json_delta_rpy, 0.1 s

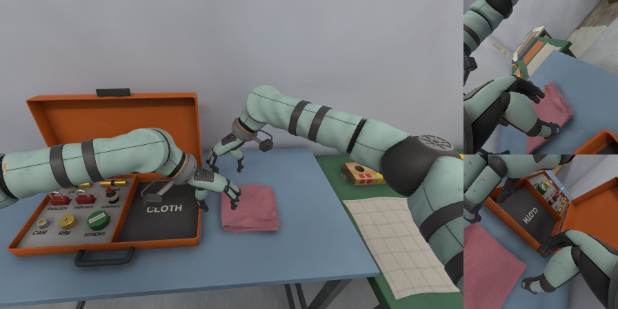R 589 -26 86, 0 -10 -99, 8 99 -10, 50, tips 13 8 104, 18 70 105, 3 71 105. L 470 -2 87, 0 -14 -99, -1 99 -14, 50, tips 13 -8 105, 18 -71 105, 4 -70 106. Base. Camera 166 -6 493, 76 -6 -64, -6 -100 1

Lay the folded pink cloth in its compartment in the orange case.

{"right": {"position": {"x": 0.1, "y": -0.7, "z": -0.2}}, "left": {"position": {"x": -0.5, "y": -1.3, "z": 0.3}}}
